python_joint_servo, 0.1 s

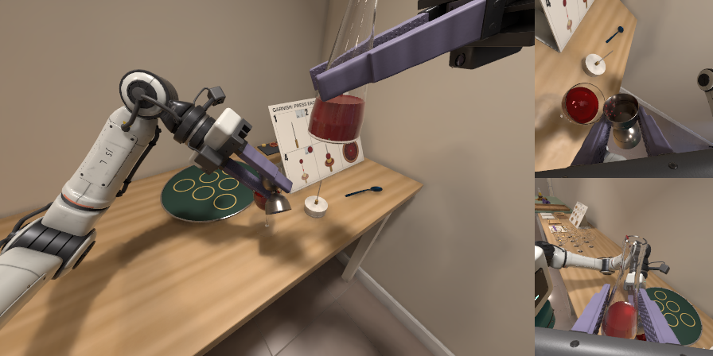R joints 82 37 -26 105 -63 85 -9, 381 -50 389, 4 91 -42, 100 -4 0, 48. L joints 64 26 -35 105 -86 91 49, 435 -2 185, -1 -74 -67, -34 -63 70, 44. Torso joints 234. Base. Head 3 36. Camera 157 4 418, 80 4 -59, 4 -100 0
right.servo_j([1.424, 0.645, -0.447, 1.833, -1.094, 1.482, -0.151])
right.gripper.move(0.048)
left.servo_j([1.122, 0.455, -0.611, 1.834, -1.493, 1.593, 0.859])
left.gripper.move(0.044)
torso.move(0.234)
base.move(0.000, 0.000, 0.000)
head.move(0.045, 0.637)

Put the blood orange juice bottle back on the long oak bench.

right.servo_j([1.427, 0.645, -0.447, 1.833, -1.094, 1.482, -0.149])
right.gripper.move(0.038)
left.servo_j([1.160, 0.478, -0.643, 1.961, -1.631, 1.576, 0.826])
left.gripper.move(0.034)
